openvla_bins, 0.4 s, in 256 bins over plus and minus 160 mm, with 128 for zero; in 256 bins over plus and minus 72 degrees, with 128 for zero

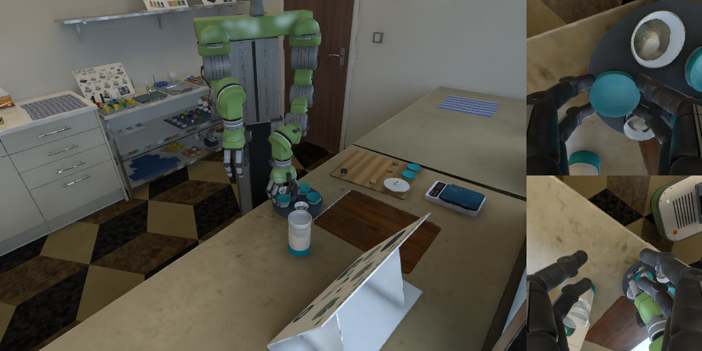R -84 -25 1022, 5 84 54, 16 -54 82, 57, tips 18 -37 146, 18 36 147, -18 36 147, -18 -36 147. L 77 87 1172, 5 84 54, 88 -29 37, 41, tips 19 28 146, 18 -29 146, -18 -28 145, -18 29 146. Base. Camera 759, -5 -84 -54

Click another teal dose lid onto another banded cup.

128 128 128 128 128 128 115 128 128 128 128 128 128 128 128 128 128 128 128 128 134 131 128 128 128 83 129 151 136 127 97 141 127 98 141 127 160 142 128 128 128
